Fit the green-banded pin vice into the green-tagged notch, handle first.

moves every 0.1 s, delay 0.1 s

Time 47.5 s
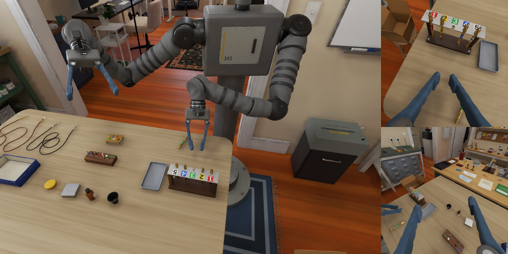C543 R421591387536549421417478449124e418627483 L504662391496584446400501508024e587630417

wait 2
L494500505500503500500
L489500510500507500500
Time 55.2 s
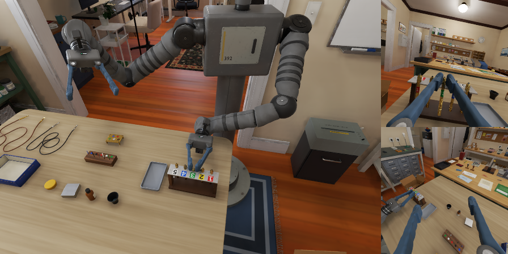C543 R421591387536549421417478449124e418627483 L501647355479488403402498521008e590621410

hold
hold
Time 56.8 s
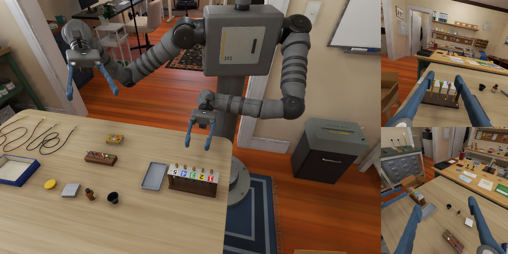C543 R421591387536549421417479449124e418627483 L504634370478508403402498522058e597621408

hold
hold
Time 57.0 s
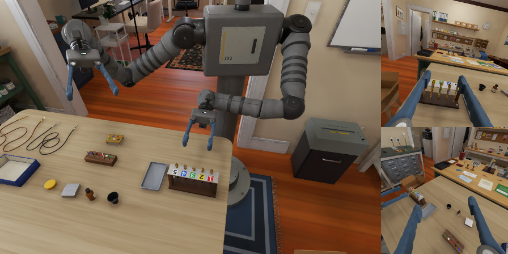C543 R421591387536549421417478449124e418627483 L504634370478508403402498522074e597621408

hold
hold
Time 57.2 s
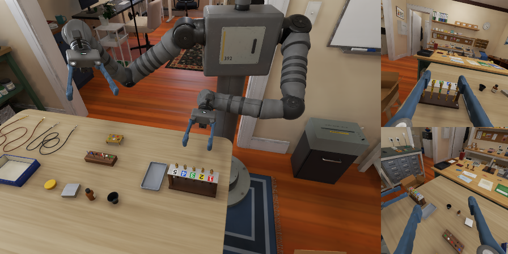C543 R421591387536549421417478449124e418627483 L504634370478508403402498522074e597621408

hold
hold
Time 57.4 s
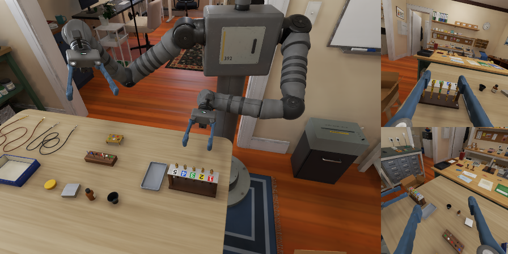C543 R421591387536549421417478449124e418627483 L504634370478508403402498521074e597621408

hold
hold
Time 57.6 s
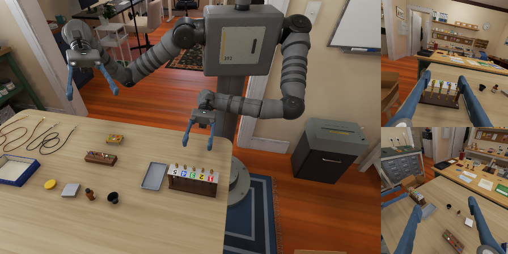C543 R421591387536549421417478449124e418627483 L504634370478508403402498521074e597621408

hold
hold
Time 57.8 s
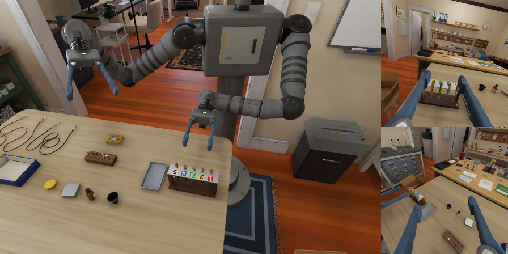C543 R421591387536549421417478449124e418627483 L504634370478508403402498521074e597621408

done
